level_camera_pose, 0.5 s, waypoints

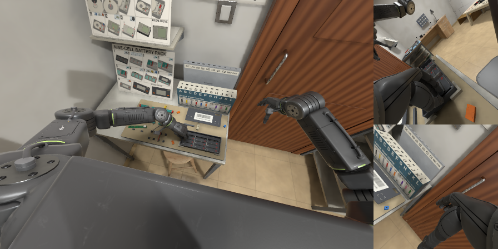R 356 481 341, 0 100 0, 7 0 100, 81, tips 13 -10 103, 18 89 104, 3 89 105, -11 90 102, -24 88 86. L -26 650 288, 9 100 -2, -95 9 31, 7, tips 12 -30 104, 20 -50 105, 5 -49 105, -8 -35 47, -18 -35 43. Base. Head 12 60. Camera 695, 0 87 50, 100 0 0
R589620335500600500507500600081t500500500i500500500m500500500r500500500l500500500 L493662322509600498405509531007t500500500i500500500m500500500r500500500l500500500 B500500500 E500500

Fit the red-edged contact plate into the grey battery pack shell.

L491659322508600498405509531015t501504501i500496501m501495500r500501505l500501503
